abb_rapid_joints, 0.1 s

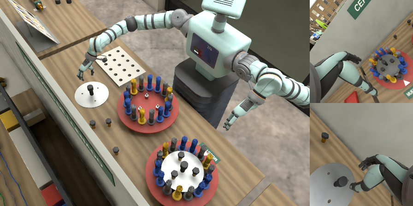R joints 51 60 -37 76 79 -73 42, 608 -378 172, 0 0 -100, 100 0 0, 50, tips 13 8 104, 20 71 105, 6 71 105. L joints -6 102 47 109 133 -107 60, 361 420 459, 0 0 -100, -100 0 0, 81, tips 13 10 103, 18 -89 104, 3 -90 105. Torso joints 339. Base. Camera 973 622 1291, -40 -44 -80, -78 63 4
T_ROB_R: MoveAbsJ [50.6,59.5,-37.0,76.1,79.1,-72.5,41.9], vmax, fine, tool0;
T_ROB_R: g_MoveTo 50.3;
T_ROB_R: Set_thumb [12.9,8.1,104.3];
T_ROB_R: Set_index [20.0,71.0,105.2];
T_ROB_R: Set_middle [5.7,70.9,105.2];
T_ROB_L: MoveAbsJ [-5.6,101.8,46.5,108.8,133.1,-106.5,59.7], vmax, fine, tool0;
T_ROB_L: g_MoveTo 80.6;
T_ROB_L: Set_thumb [12.7,10.3,103.3];
T_ROB_L: Set_index [17.8,-89.0,104.3];
T_ROB_L: Set_middle [3.4,-89.5,105.2];
Set_torso [339.1];
Set_base [0.0,0.0,0.0];

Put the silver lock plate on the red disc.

T_ROB_R: MoveAbsJ [47.4,57.3,-37.6,74.3,75.0,-67.3,40.1], vmax, fine, tool0;
T_ROB_R: Set_thumb [12.3,8.0,104.3];
T_ROB_R: Set_index [20.0,71.2,105.2];
T_ROB_L: MoveAbsJ [-5.5,101.6,46.8,108.9,133.2,-106.9,59.9], vmax, fine, tool0;
